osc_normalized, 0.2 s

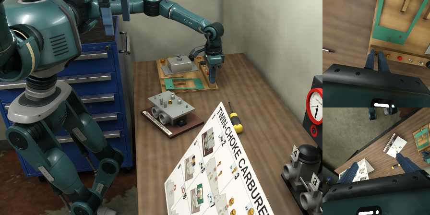R 390 -148 411, 0 0 -100, 0 100 0, 110. L 598 271 44, -1 1 -100, -35 93 2, 11. Base. Camera 738 -925 674, -25 80 -54, 96 26 -5

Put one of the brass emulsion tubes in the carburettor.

[0.000, 0.000, 0.000, 0.000, 0.000, 0.000, -1.00, -0.002, -0.014, 0.168, 0.000, 0.000, 0.000, 0.85, 0.000, 0.000, 0.000]
